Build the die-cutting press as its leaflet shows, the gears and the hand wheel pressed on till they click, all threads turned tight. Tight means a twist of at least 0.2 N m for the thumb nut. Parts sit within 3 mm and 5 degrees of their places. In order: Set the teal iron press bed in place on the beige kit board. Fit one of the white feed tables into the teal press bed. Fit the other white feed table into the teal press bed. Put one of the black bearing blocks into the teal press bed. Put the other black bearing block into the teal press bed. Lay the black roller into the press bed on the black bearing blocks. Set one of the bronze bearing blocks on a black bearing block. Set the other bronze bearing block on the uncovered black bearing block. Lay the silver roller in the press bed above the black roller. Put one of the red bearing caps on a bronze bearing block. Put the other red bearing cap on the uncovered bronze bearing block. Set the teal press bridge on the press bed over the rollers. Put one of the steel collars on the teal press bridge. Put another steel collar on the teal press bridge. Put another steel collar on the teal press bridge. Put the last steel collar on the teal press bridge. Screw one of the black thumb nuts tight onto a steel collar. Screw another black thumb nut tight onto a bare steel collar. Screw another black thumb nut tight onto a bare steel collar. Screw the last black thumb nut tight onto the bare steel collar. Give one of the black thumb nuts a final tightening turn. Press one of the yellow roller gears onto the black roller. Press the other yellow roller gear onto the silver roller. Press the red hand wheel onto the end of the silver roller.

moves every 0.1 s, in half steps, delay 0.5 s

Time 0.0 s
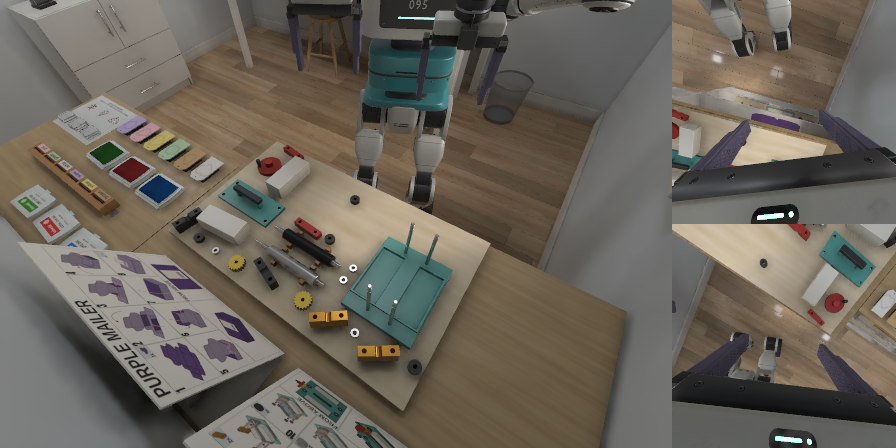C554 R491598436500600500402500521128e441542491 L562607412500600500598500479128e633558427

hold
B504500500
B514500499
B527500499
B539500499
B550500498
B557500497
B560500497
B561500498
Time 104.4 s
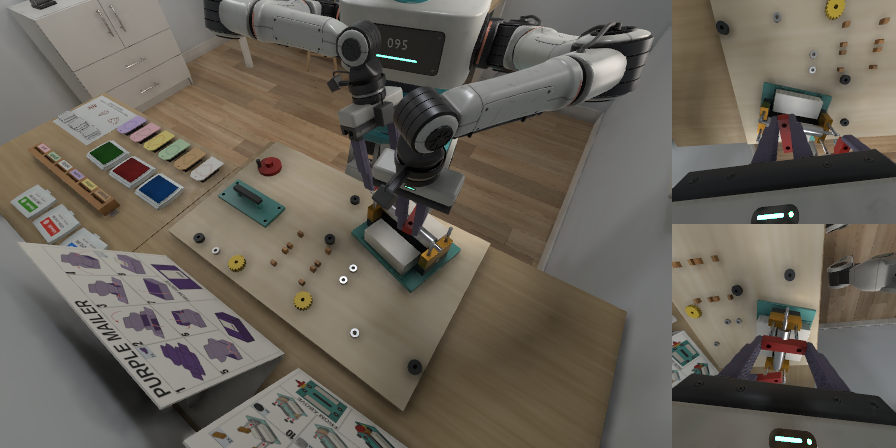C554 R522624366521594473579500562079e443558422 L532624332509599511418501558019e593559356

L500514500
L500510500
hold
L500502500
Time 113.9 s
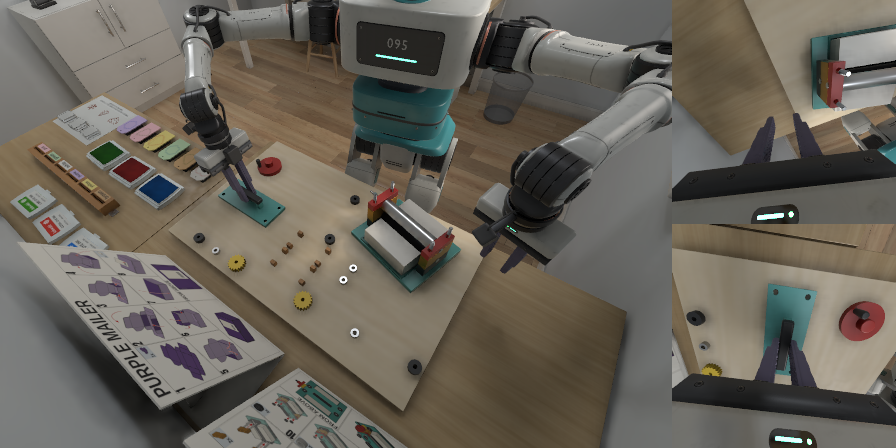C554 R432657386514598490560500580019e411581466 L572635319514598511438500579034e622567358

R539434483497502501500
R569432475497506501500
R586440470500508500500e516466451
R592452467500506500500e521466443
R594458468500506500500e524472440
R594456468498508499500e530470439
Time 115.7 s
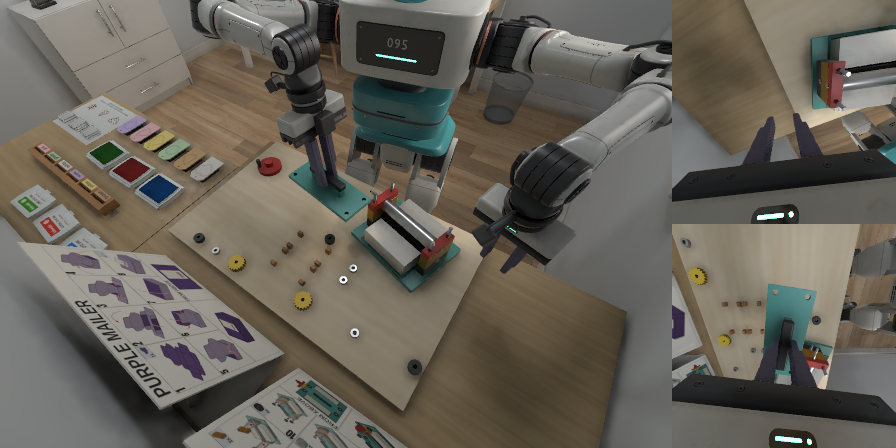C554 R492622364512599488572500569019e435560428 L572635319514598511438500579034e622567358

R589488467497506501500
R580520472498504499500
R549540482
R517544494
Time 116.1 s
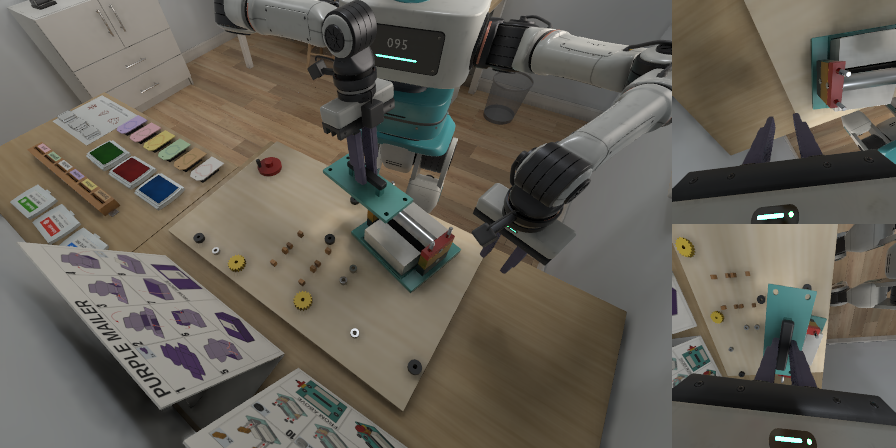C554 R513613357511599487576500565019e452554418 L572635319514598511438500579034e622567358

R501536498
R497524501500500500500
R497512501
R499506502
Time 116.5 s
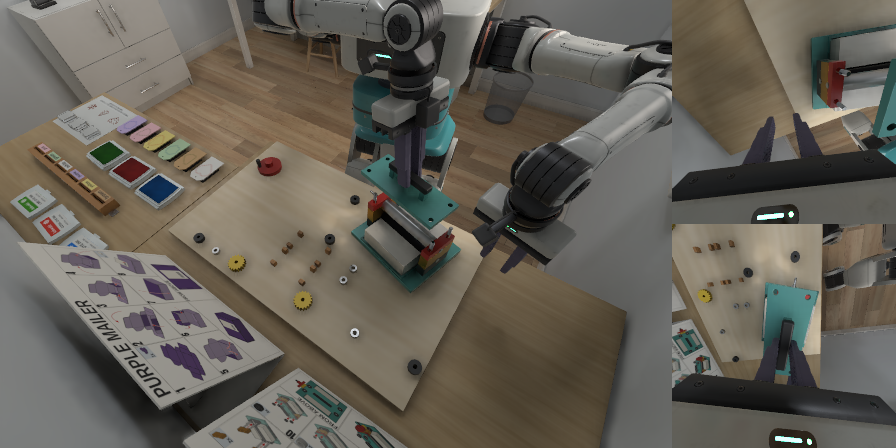C554 R533611350510599487579500562019e472554410 L572635319514598511438500579034e622567358

R500502500
R500500500
hold
hold
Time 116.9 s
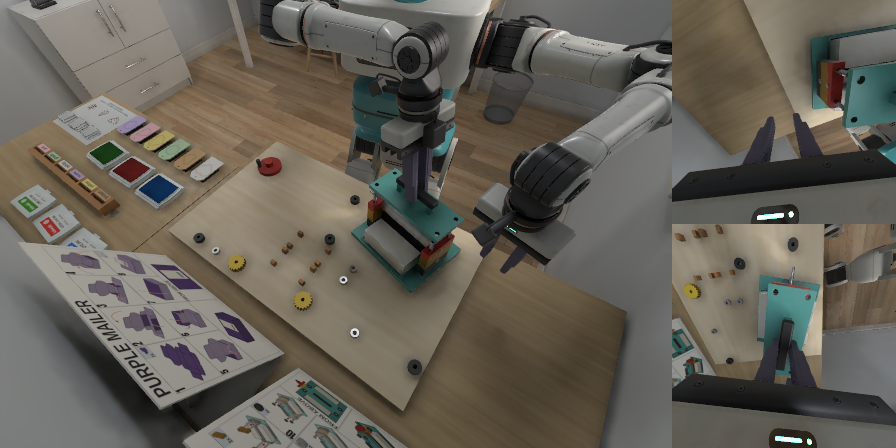C554 R535619349511598486579500561019e472558409 L572635319514598511438500579034e622567358

hold
R497500501
R497504501500502500500
R498510499
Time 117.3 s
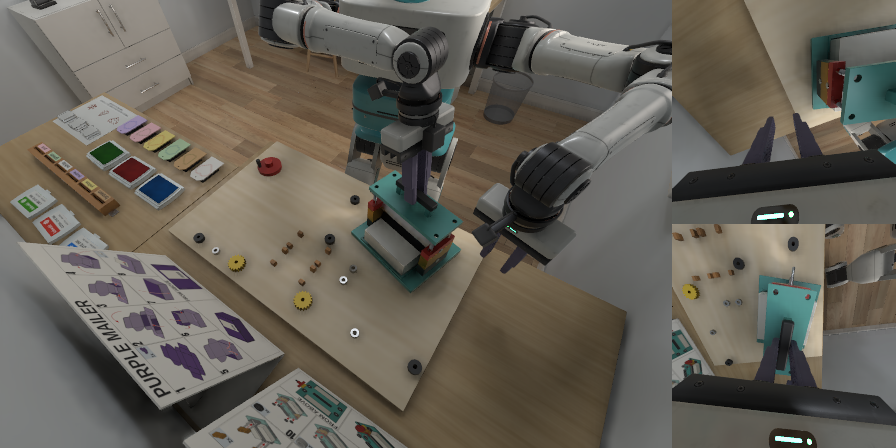C554 R535621349511598486579500561019e472558408 L572635319514598511438500579034e622567358

R500512500
R502512501e497500501
R499510502e497498501
R499506502e497500501
R500500500e499500502
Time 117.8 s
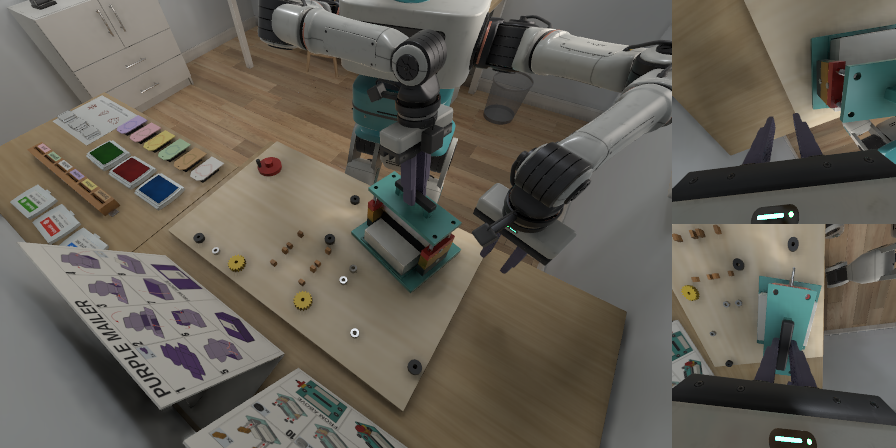C554 R535622349511598486580500561019e472558408 L572635319514598511438500579034e622567358

hold
hold
hold
hold
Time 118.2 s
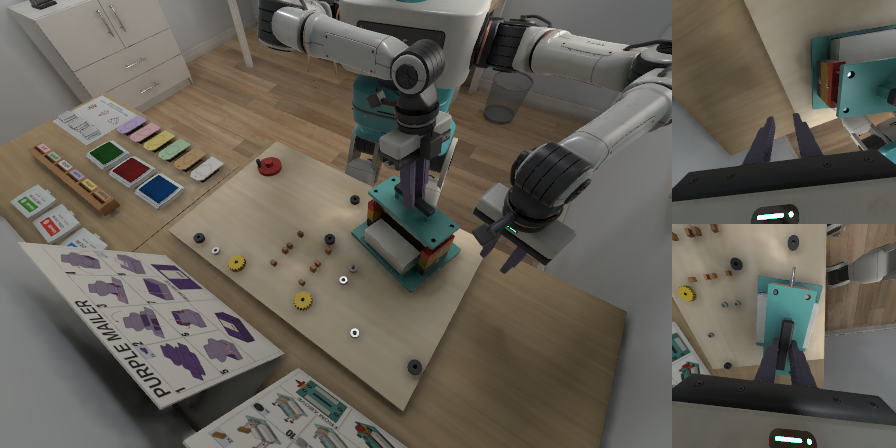C554 R535625349511598486579500561019e472559408 L572635319514598511438500579034e622566358

R500506500
R500514500
R499518502
R499516502
R500514500
R500516500
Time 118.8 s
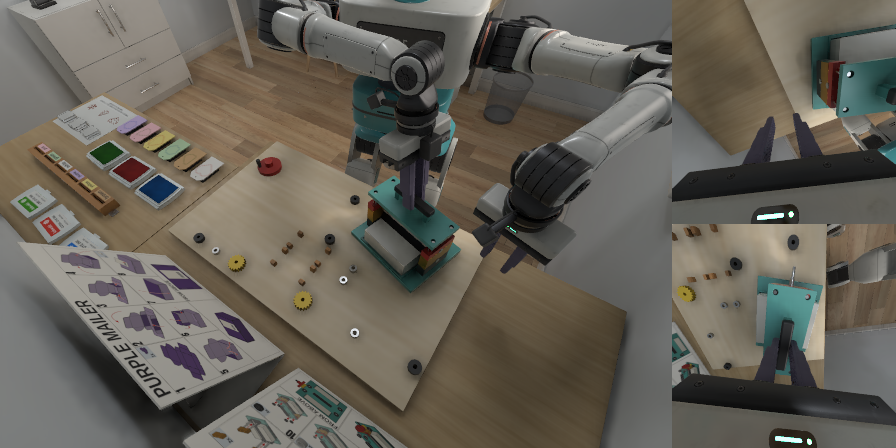C554 R535625349511598486580500561019e472559408 L572635319514598511438500579034e622567358

hold
R500516500
hold
hold
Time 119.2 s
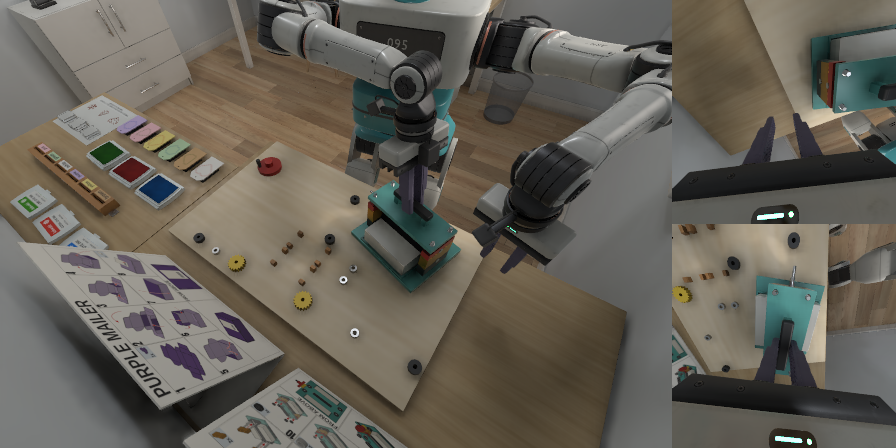C554 R535629349511598486579500561020e471561408 L572635319514598511438500579034e622567358

R503508502
R504500505
R502500505
R497498505
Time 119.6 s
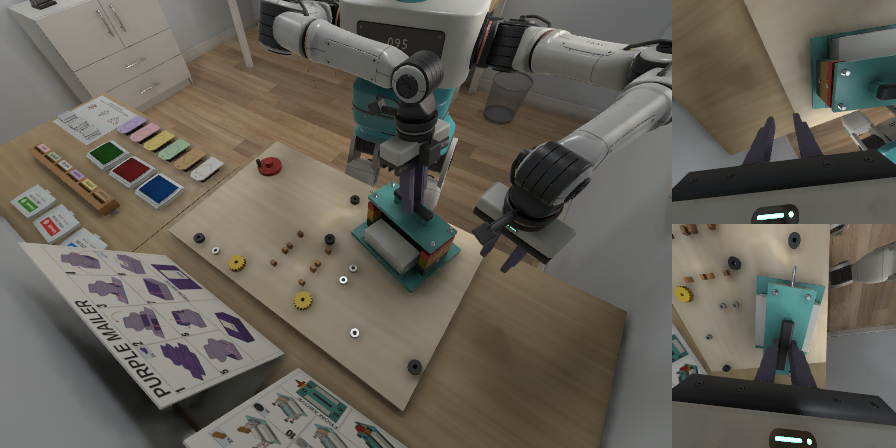C554 R535629349510598485579501561019e472561408 L572635320514598511438500579034e622567358

R495500502
R495500497
R497500496
R503500495500500500500
R505500498
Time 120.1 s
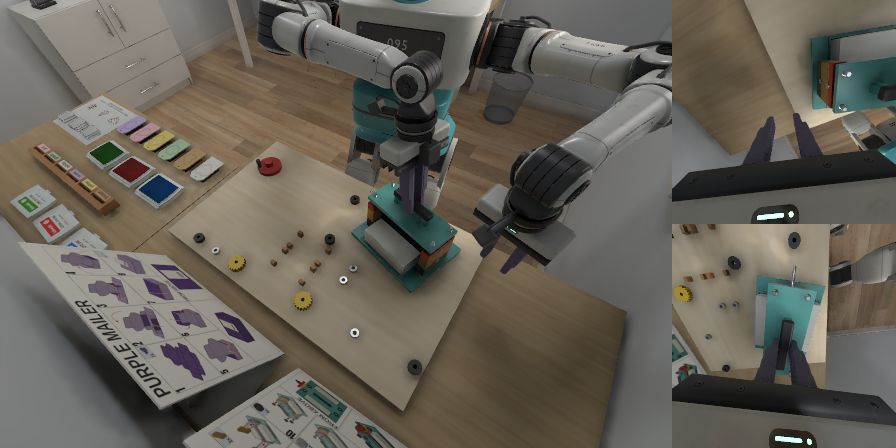C554 R535629349510598485579501561019e471561408 L572635319514598511438500579034e622567358

R505498503
R503504504
R498512503
hold
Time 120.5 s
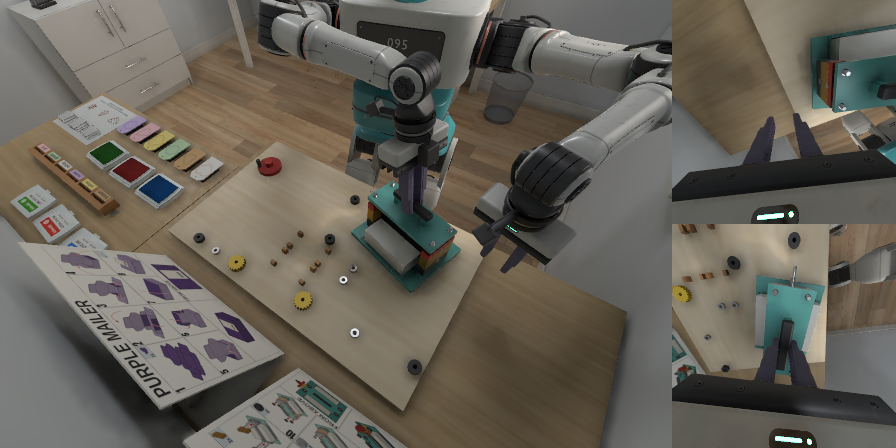C554 R535629349511598486579500561019e471561408 L572635319514598511438500579034e622567358

hold
R500498500
hold
hold
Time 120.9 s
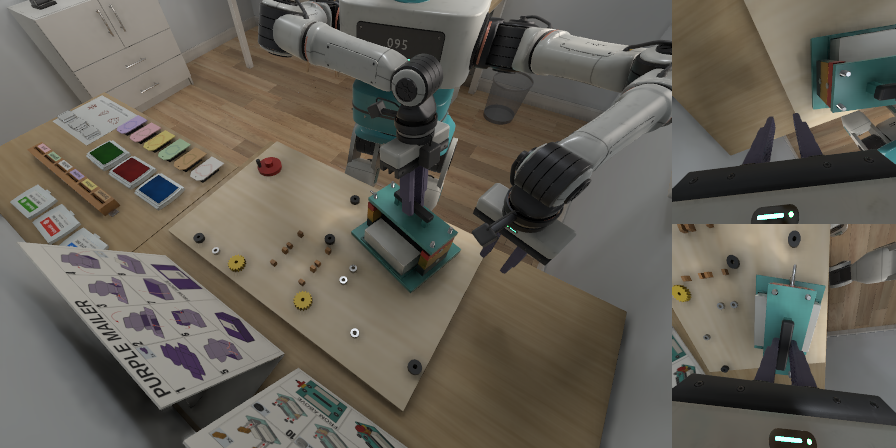C554 R535630349510598486579500561019e472561408 L572635319514598511438500579034e622567358

R500500500500500500514
hold
hold
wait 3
L498488499
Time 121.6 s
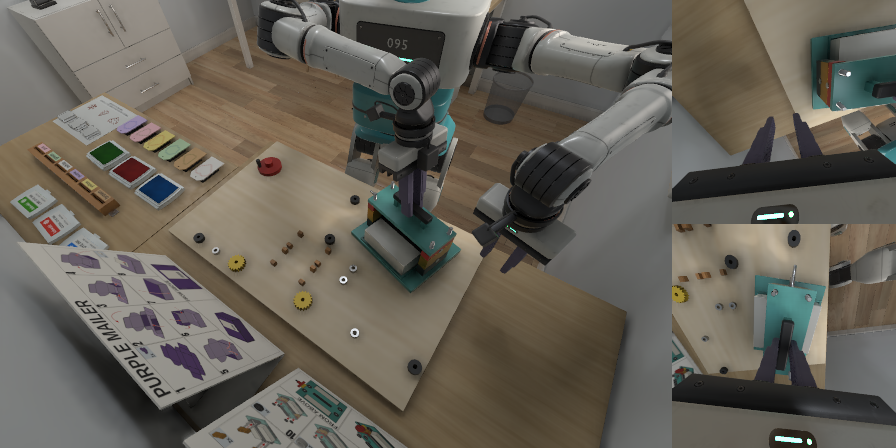C554 R535631349511598486579500561019e471562407 L572635319514598511438500579034e622567358

L496468500
R499488502 L475452504500494500500
R497466501 L444444510499482502500
R478446499500502500500 L414458514499470502500
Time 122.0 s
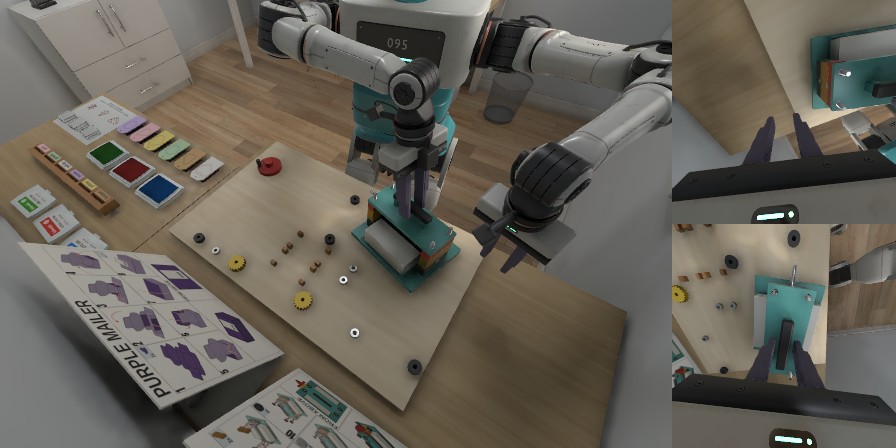C554 R535631349511598486579500561033e471562407 L572635319514598511438500579034e622567358

R446438497500504500500 L393490518500458500500
R417456497500506500500 L383514521500450500500e414494486
R394494498500508500500 L379518519500448500500
R382520498500508500500 L381518520502450501500
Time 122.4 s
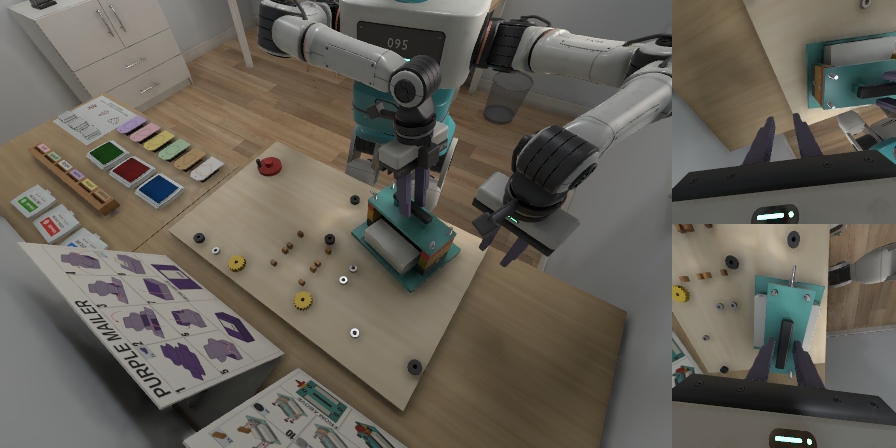C554 R535629349511598486579500561033e471562408 L568627320513598512435500576034e620564358

R380530497500510500500 L381518520502450501500
R381532495500510500500 L382520519503448499500
R380530497500510500500 L382522519503448499500
R380530497500510500500 L396538517503458499500
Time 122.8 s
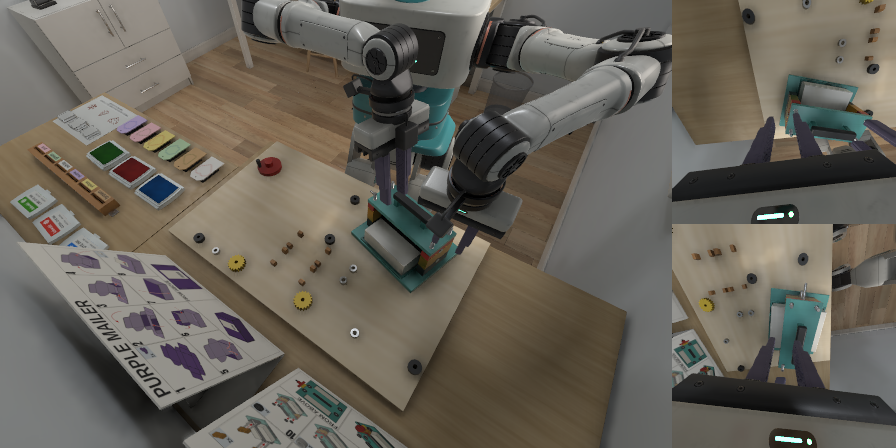C554 R521619348510598485581500558033e464557411 L544625324509598515414500551034e604561355

R380530497499510502500e446518539 L420562512502472501500
R383530496499510502500e453516538 L449570508502484501500
R383530496500510500500e459518537 L477558503500492500500
R380530497498510499500 L494534499
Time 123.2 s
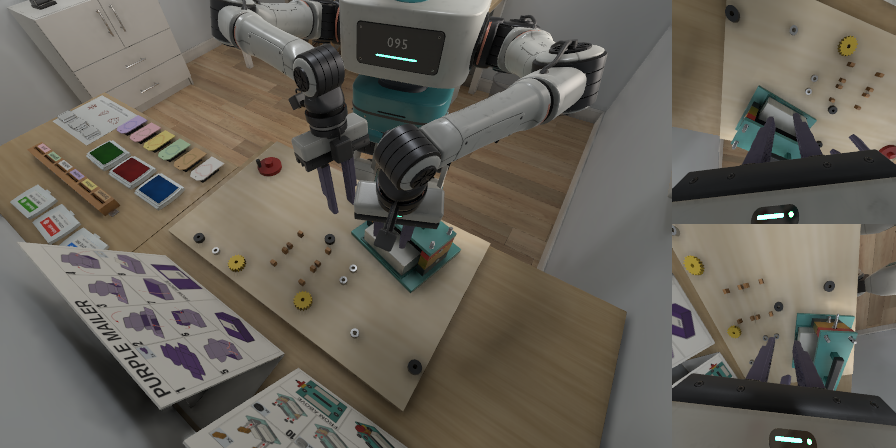C554 R494625348510598484585500552033e446561419 L518630329503598520401500514034e582564356

R380530497497510501500 L498514499
R381530495499510502500
R381530495500512500500
R385530497500510500500
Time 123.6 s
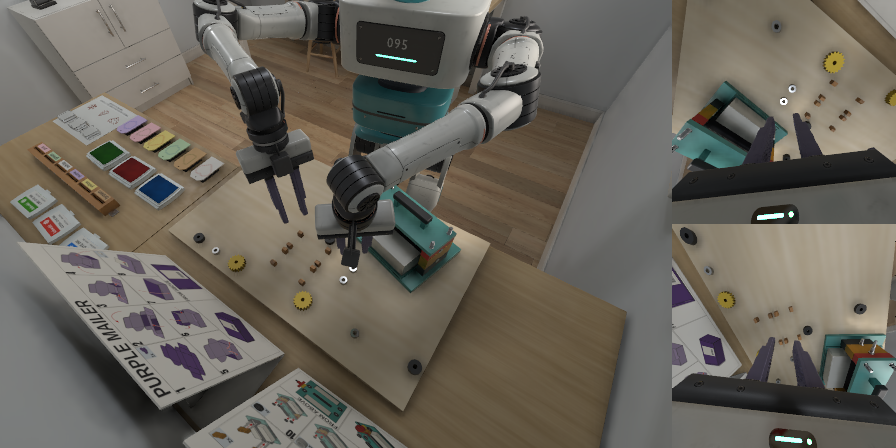C554 R468632347509598483589500545033e434565427 L502642332500598522400501495034e566573359

R389528497499510502500
R408522497499508502500
R435516498497506501500
R463508497
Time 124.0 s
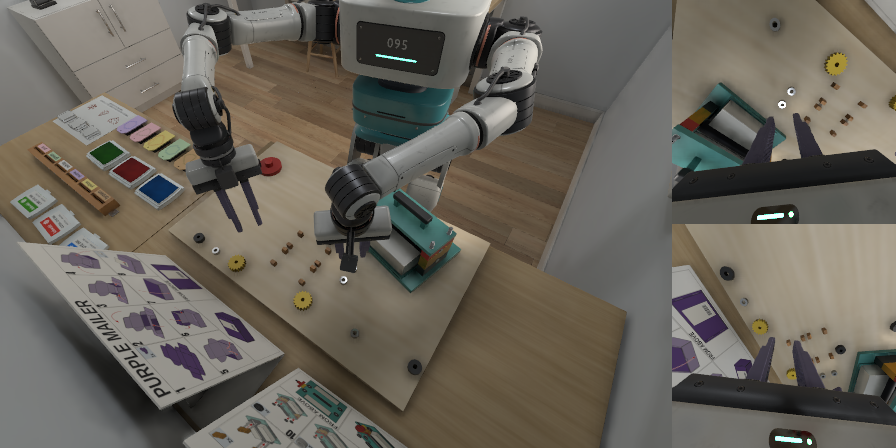C554 R441639347508598482592500538033e426571433 L502645332499598521400500494034e565575359

R485502498
R498500499
hold
hold
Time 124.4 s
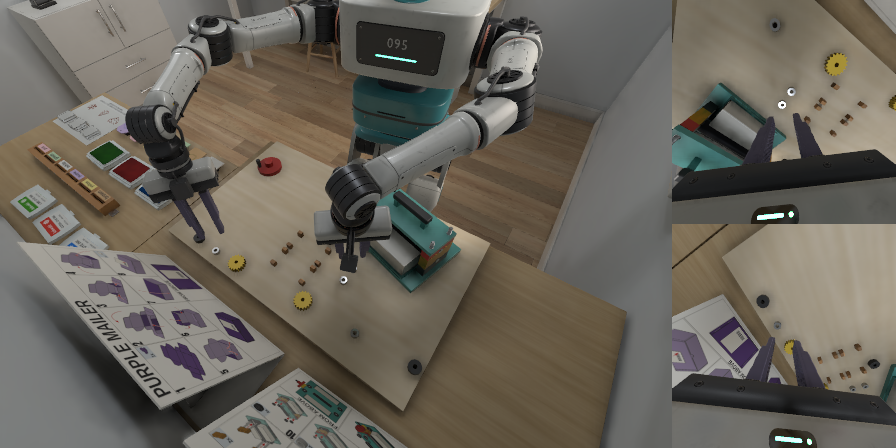C554 R419644347507598481595499532033e425576434 L502645332499598521400500494034e565575359

hold
R501520498 L503520499
R502542497 L504544497499500502500
R503564495503500499500 L504564497
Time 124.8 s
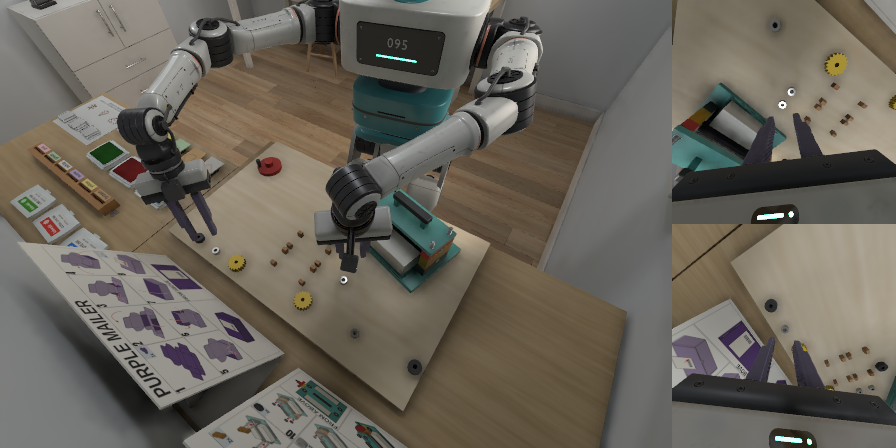C554 R416645347506598480595500531033e425578434 L502645331499598521400500494034e565575359

R502572497 L501570498
R503560499 L500558500
R499540502 L500538500
R500518500 L500518500
hold
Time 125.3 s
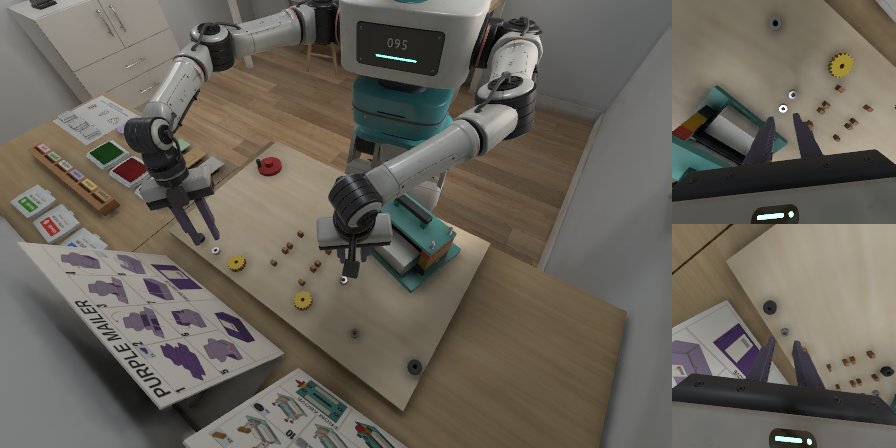C554 R416651346506598480595500531033e425580434 L502652331499598521400500494034e566577358

hold
R500500500499500502466 L501500498500500500466
hold
L500500500
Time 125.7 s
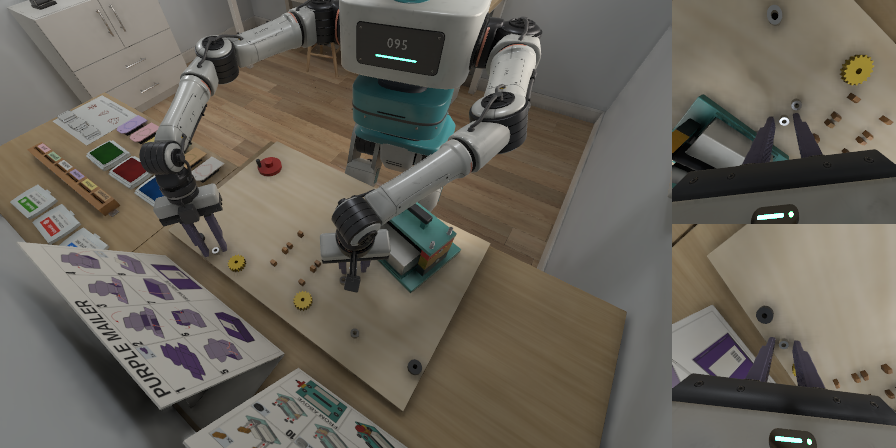C554 R416663346507598481595499531033e426586432 L503663331499598521400500494034e566583358

hold
hold
hold
hold
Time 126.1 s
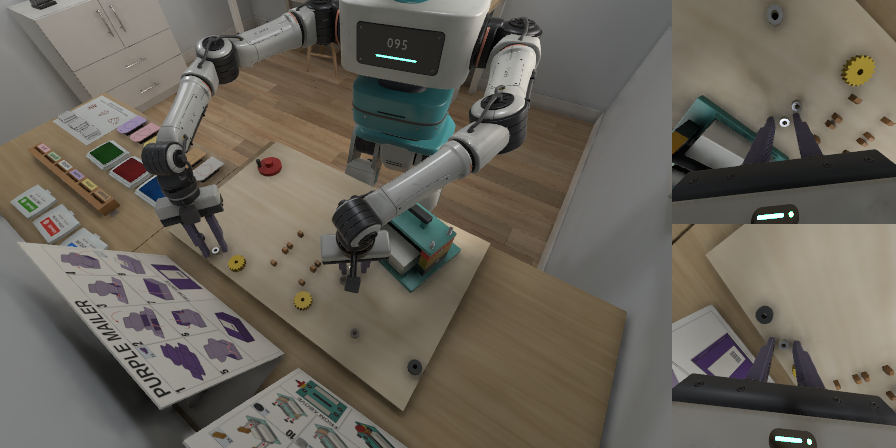C554 R416663346506598481595500531033e426586432 L503663331498598521400500494034e566584358

hold
hold
hold
hold
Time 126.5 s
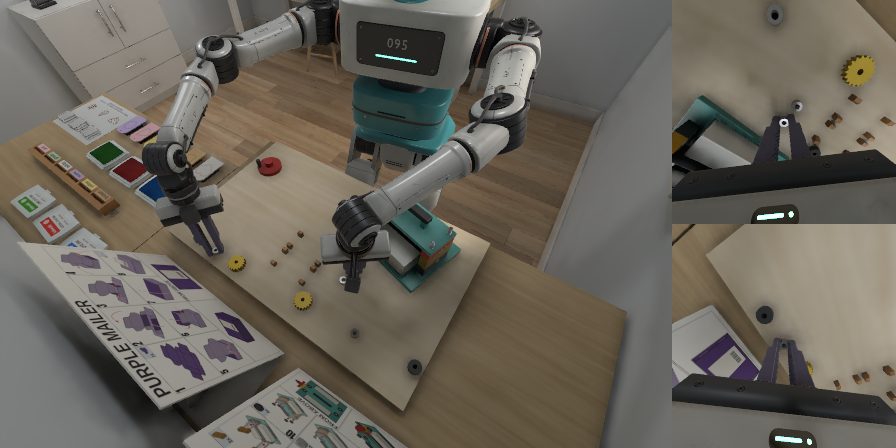C554 R416663346506598481595500531016e426586432 L503663331499598521400500494015e566584358

hold
R514482503500498500500 L500476500
R534466505500492500500 L502450501
R568458510500482500500 L509420500
R600460517503476499500e494464510 L522402498500502500500e524440498
R617458520504472500500 L548398497500506500500
R622456520503470499500 L573408497501510498500
R622458520503470499500 L593428493503512499500
R620458519501470498500 L605446492503514499500
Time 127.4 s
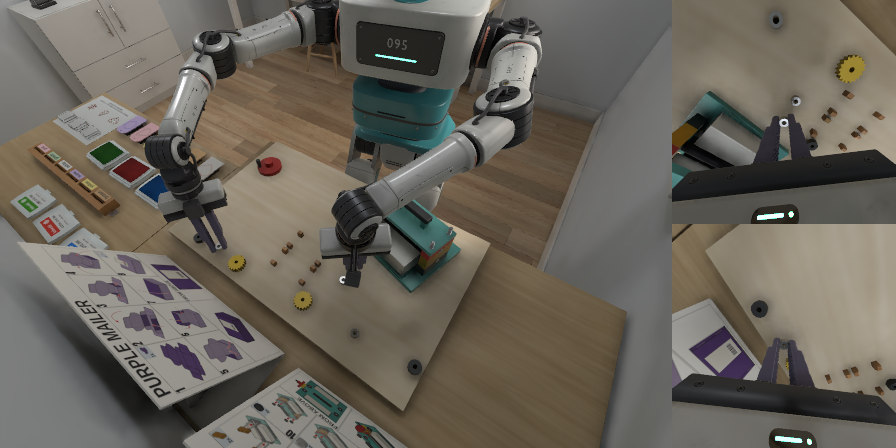C554 R421658347506598481594501535016e424584433 L503656331498598521400500494015e566581357

R623456518501470498500 L608458492500516500500
R622456520501470498500 L601466492500514500500
R620456519501470498500 L578474496501510498500
R620458519501470498500e539470467 L550486496501508498500
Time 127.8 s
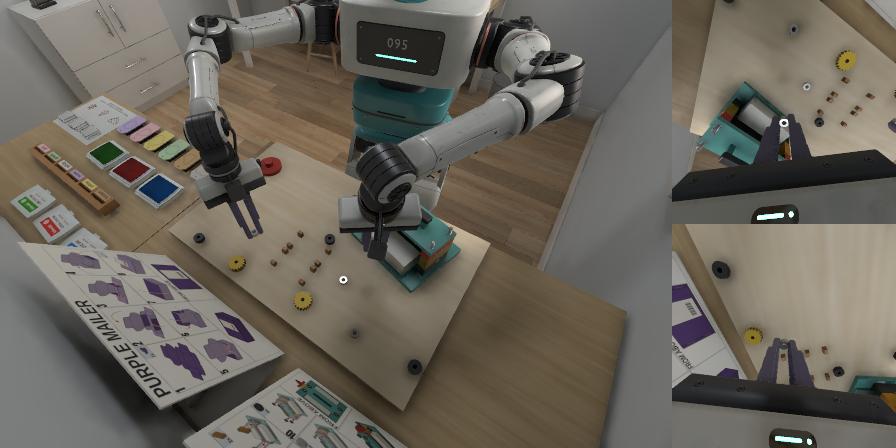C554 R447649351510598484584501554016e424576435 L515634330500598520400500500015e577568356

R620458519501470498500 L524502498
R620458519499470497500 L507514499
R616460517499472497500 L500516500501500498500
R608462517499474497500 L497512501
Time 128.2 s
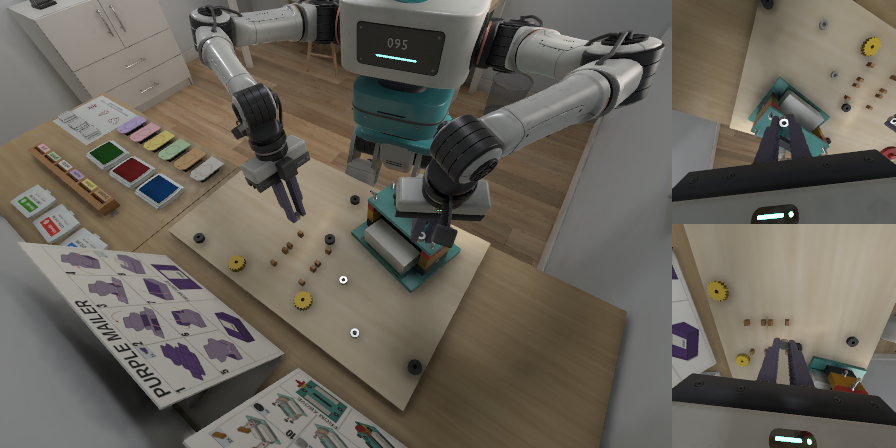C554 R474639355513598487569500572016e429571431 L538626328501598520401499510015e598562355

R582470514499480497500
R554482510499486497500
R526500503
R507514499500498500500
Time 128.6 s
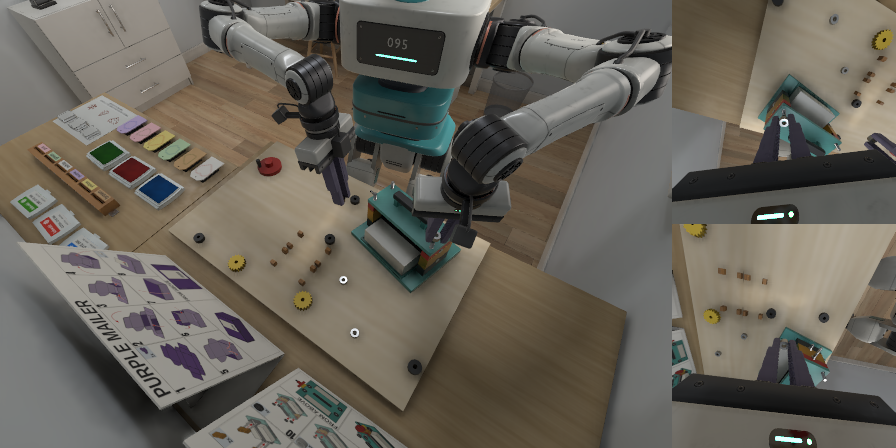C554 R501630359517598490551500586016e438565423 L543626328502598520401500513015e604562355

R498516499
R498510499
R500504500
R500502500
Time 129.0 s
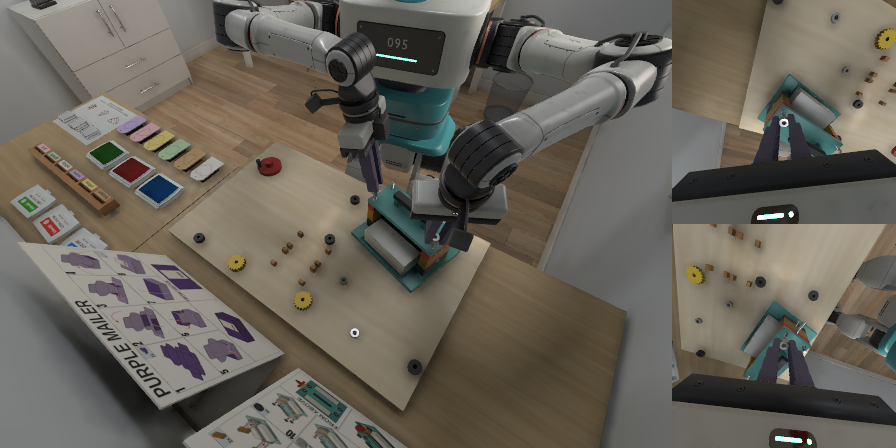C554 R517624361519598492539500592016e448562417 L542627328503598521401500513015e603563355

hold
hold
hold
R499502502 L501504498
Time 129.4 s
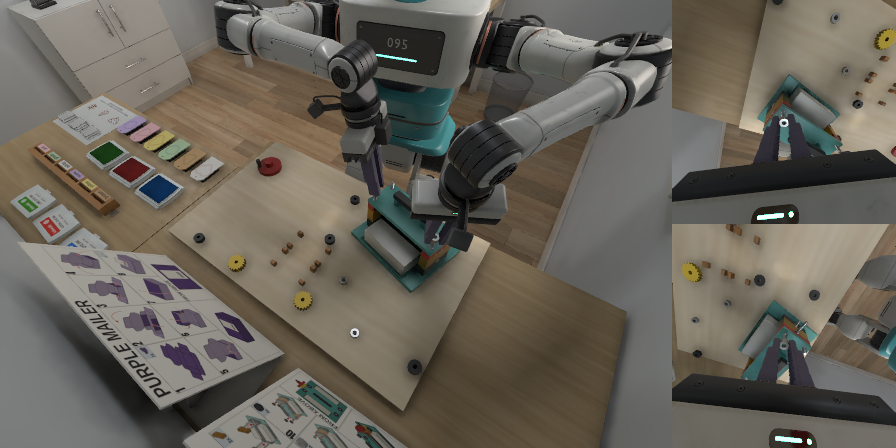C554 R517627361519598492538500592016e448563416 L542627328503598521401500513015e603562355

R498506503501498498500 L501508498
R497514501 L501514498
R500520500 L500518500
R500522500 L500520500
R500522500 L500522500
R500520500 L500520500
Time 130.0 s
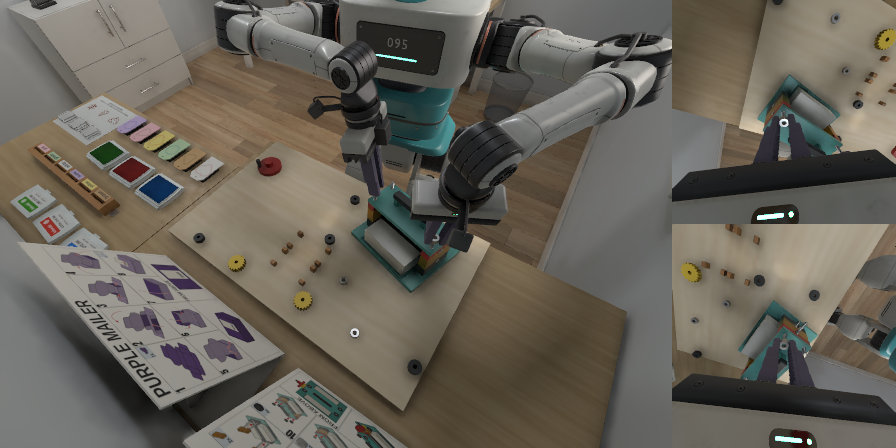C554 R517628361519598492538500592016e448563416 L542628328503598521401500513015e603563355

R500518500 L500518500
R500510500
hold
L500502500
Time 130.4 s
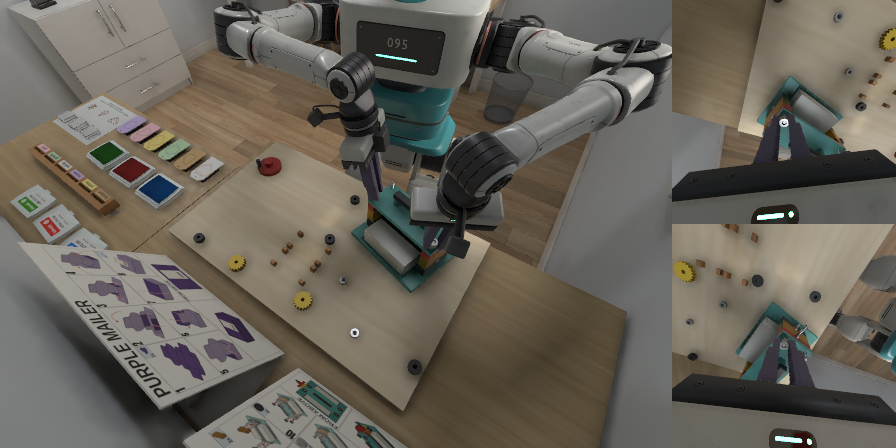C554 R516632361520598493538499593016e447566416 L542632328503598521401500513015e604564355

hold
hold
R500504500500500500512 L500502500500500500512
hold
hold
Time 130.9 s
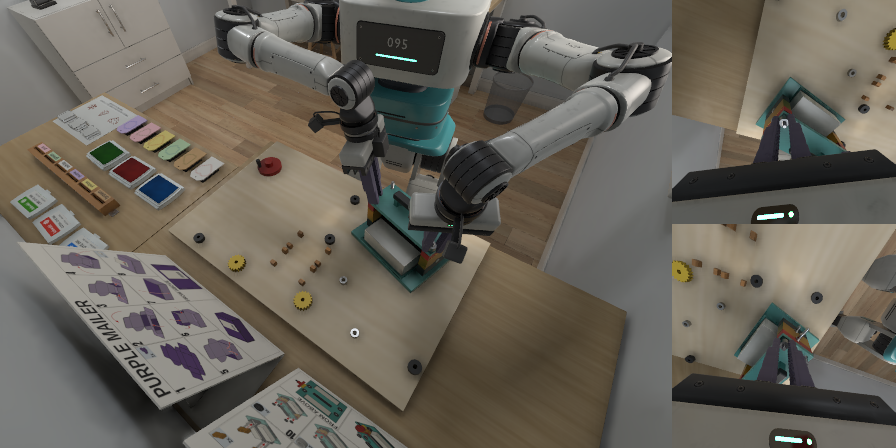C554 R516634361520598493538499593016e447567416 L542635328503598521401500513015e604566354

hold
hold
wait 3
R500486500 L498488499
R498464499 L498466499
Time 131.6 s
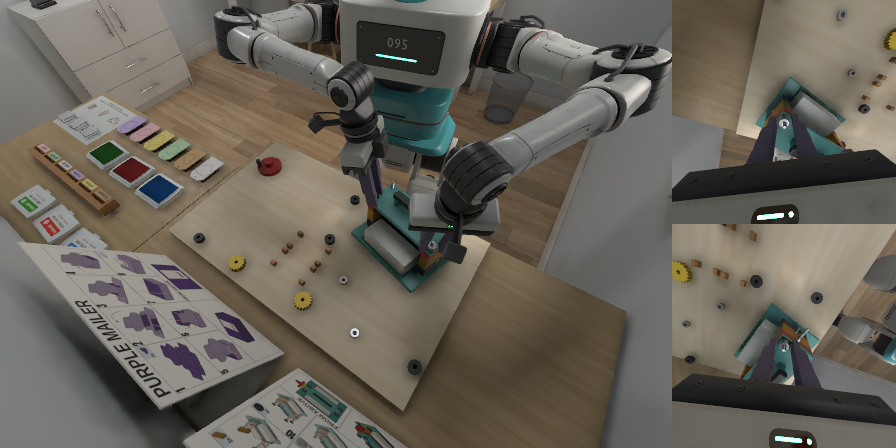C554 R516635361520598493538499593028e447567416 L542635328503598521401500513027e604566354

R478452490499494502506 L483452486495504504506e482478504
R446456474498482508500 L455452461488512509500e459476504
R418486459499468513500 L432482441481522514500
R406528452500454516500e505514491 L417524428471532518500
R404556451501446519500 L412552423466538520500
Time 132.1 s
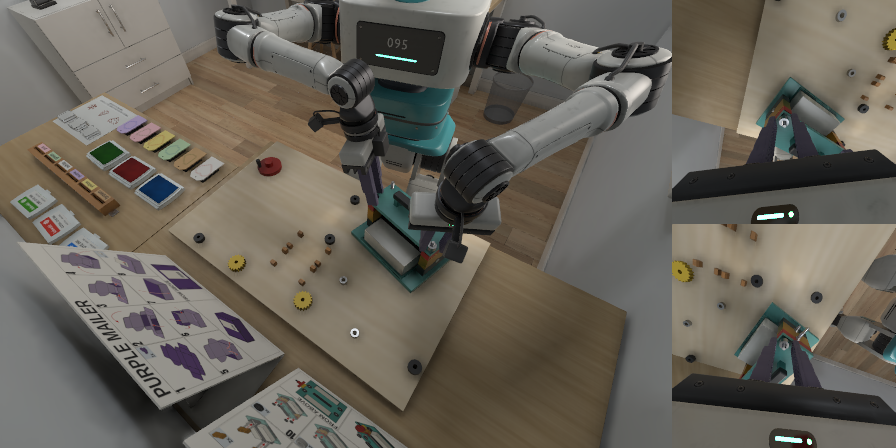C554 R516633361520598493538499593028e447567416 L542633328503598521401500513027e604565354

R405560453501446519500 L411560422461540520500
R420550462502454517500 L412558423458540518500
R442534472502468513500 L415554427459538516500
R468520484501482507500 L430544438464530512500
